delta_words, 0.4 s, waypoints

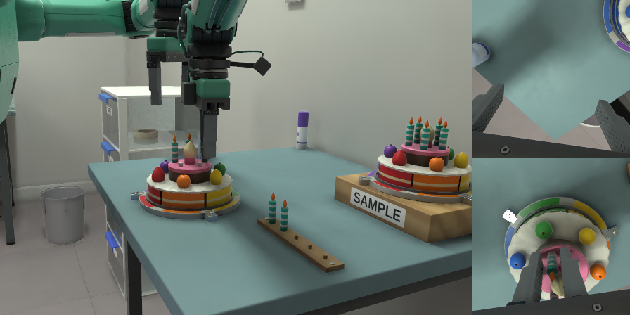R -45 166 759, 0 100 0, 27 0 -96, 20. L -132 99 946, 0 100 0, -43 0 -90, 104. Camera 260, 1 23 97, 100 -3 0

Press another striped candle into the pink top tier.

R right 9 up 47 near 9 cw 4 L right 0
